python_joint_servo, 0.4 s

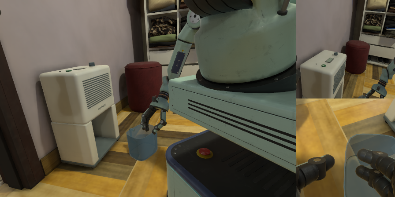R joints -15 89 -15 74 45 52 -69, 553 114 171, -22 63 -75, 95 33 0, 36, tips 0 -30 176, 15 28 178, -15 28 178. L joints 82 6 0 126 30 115 -92, 356 498 712, 88 -48 -7, -46 -87 16, 152, tips 0 92 177, 15 -91 178, -15 -91 178. Torso joints 75. Camera -120 468 579, 84 -44 -30, -48 -87 -7
right.servo_j([-0.268, 1.546, -0.267, 1.285, 0.794, 0.909, -1.213])
right.gripper.move(0.036)
right.move_thumb(0.000, -0.030, 0.176)
right.move_index(0.015, 0.028, 0.178)
right.move_middle(-0.015, 0.028, 0.178)
left.servo_j([1.425, 0.104, -0.004, 2.207, 0.529, 2.003, -1.608])
left.gripper.move(0.152)
left.move_thumb(0.000, 0.092, 0.177)
left.move_index(0.015, -0.091, 0.178)
left.move_middle(-0.015, -0.091, 0.178)
torso.move(0.075)

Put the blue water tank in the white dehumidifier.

right.servo_j([-0.355, 1.612, -0.331, 1.257, 0.854, 0.788, -1.125])
right.gripper.move(0.023)
right.move_thumb(0.000, -0.022, 0.176)
right.move_index(0.015, 0.022, 0.178)
right.move_middle(-0.015, 0.022, 0.178)
